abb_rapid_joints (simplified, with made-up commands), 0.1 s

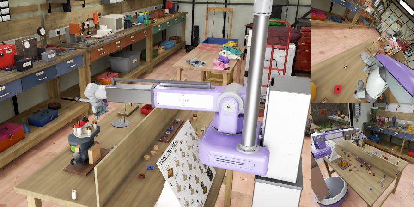R joints 0 86 220 -36 -79 81, 787 -109 153, -1 0 -100, 22 -98 0, 13, tips 17 25 104, 17 70 105, 6 36 87, -9 31 78, -19 33 70. Torso joints 701. Base. Camera -123 1385 907, 33 -87 -36, -93 -36 0
MoveAbsJ [0.4,86.2,220.2,-36.4,-79.4,81.4], v10, fine, tool0;
g_MoveTo 12.8;
Set_thumb [17.0,25.2,103.8];
Set_index [17.4,69.8,105.2];
Set_middle [6.0,36.2,86.8];
Set_ring [-8.6,31.5,77.7];
Set_little [-18.7,32.6,70.1];
Set_torso [701.4];
Set_base [0.0,0.0,0.0];

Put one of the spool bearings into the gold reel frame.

MoveAbsJ [3.5,82.5,235.9,-35.9,-69.8,75.1], v800, fine, tool0;
g_MoveTo 12.3;
Set_thumb [17.1,25.1,103.8];
Set_index [17.4,69.3,105.0];
Set_middle [6.3,36.3,86.9];
Set_ring [-8.8,31.6,77.7];
Set_little [-18.0,32.7,70.7];
